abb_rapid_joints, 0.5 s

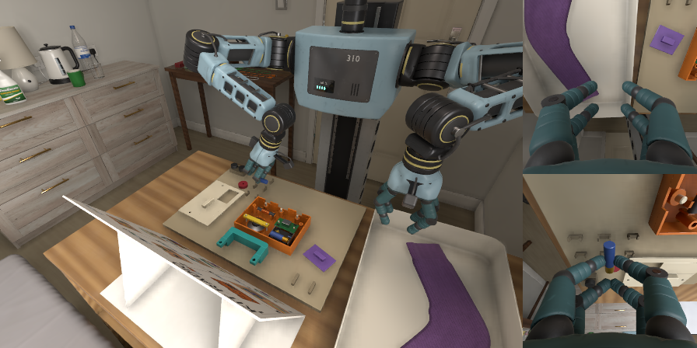R joints 104 27 -119 117 -91 87 -92, 368 -147 70, 1 -37 -93, 100 -1 1, 8, tips 19 -12 130, 19 12 130, -19 6 128, -19 -5 128. L joints 121 59 -124 110 104 -80 135, 441 263 155, -3 0 -100, 0 -100 0, 32, tips 19 24 131, 19 -24 131, -19 -24 131, -19 24 131. Torso joints 631. Base. Camera 914 242 563, -67 -45 -59, -53 85 -4
T_ROB_R: MoveAbsJ [103.6,26.9,-118.7,117.5,-90.9,86.6,-91.8], vmax, fine, tool0;
T_ROB_R: g_MoveTo 7.9;
T_ROB_R: Set_thumb [18.8,-12.4,130.0];
T_ROB_R: Set_index [18.6,11.7,130.0];
T_ROB_R: Set_middle [-18.6,6.3,127.7];
T_ROB_R: Set_ring [-18.6,-5.1,128.0];
T_ROB_L: MoveAbsJ [121.4,58.6,-124.0,110.4,104.0,-80.0,135.4], vmax, fine, tool0;
T_ROB_L: g_MoveTo 32.2;
T_ROB_L: Set_thumb [18.6,24.1,131.4];
T_ROB_L: Set_index [18.6,-24.4,131.0];
T_ROB_L: Set_middle [-18.6,-24.4,131.1];
T_ROB_L: Set_ring [-18.6,24.4,131.1];
Set_torso [630.5];
Set_base [0.0,0.0,0.0];

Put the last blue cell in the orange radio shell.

T_ROB_R: MoveAbsJ [100.0,5.5,-113.9,90.3,-92.2,87.8,-94.5], vmax, fine, tool0;
T_ROB_R: g_MoveTo 0.0;
T_ROB_R: Set_thumb [18.7,-0.8,125.2];
T_ROB_R: Set_index [18.6,-4.3,122.7];
T_ROB_R: Set_middle [-18.6,-3.8,122.4];
T_ROB_R: Set_ring [-18.6,5.5,121.9];
T_ROB_L: g_MoveTo 32.9;
T_ROB_L: Set_thumb [18.6,24.3,131.4];
T_ROB_L: Set_index [18.6,-25.0,131.4];
T_ROB_L: Set_middle [-18.6,-24.8,131.2];
T_ROB_L: Set_ring [-18.6,24.8,131.2];
Set_base [-0.1,0.1,0.0];
